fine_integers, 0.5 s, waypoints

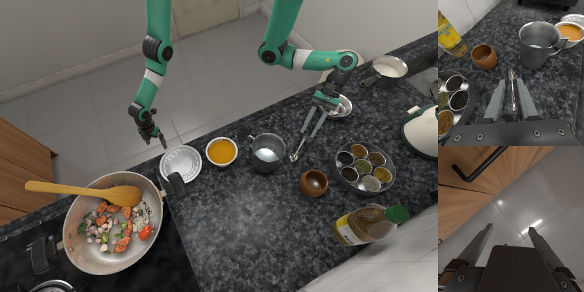R 289 -286 698, 4 -1 -100, 1 -100 1, 80. L 192 340 922, 68 -19 -71, -28 -96 0, 26. Base. Camera 678 197 1595, -45 -19 -87, -30 95 -5
28858,-28587,69787,31303,147,605,8000,19198,34004,92220,27866,-3955,11462,2564,0,0,0

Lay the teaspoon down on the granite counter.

28860,-28597,69794,31302,147,607,8000,19265,33942,93614,27773,-3965,11543,2564,-4,0,0
